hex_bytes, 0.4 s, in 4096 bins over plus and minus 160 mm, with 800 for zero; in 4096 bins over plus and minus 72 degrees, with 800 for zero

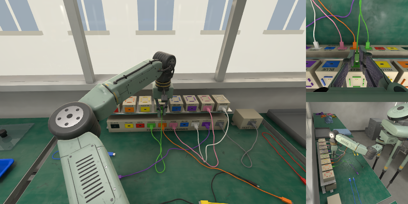R 41 407 550, 0 100 7, -100 0 -3, 12. Base. Camera 568, 0 54 84, 100 0 0

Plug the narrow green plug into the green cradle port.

77E7FD8097FF8077F9FFF800800800
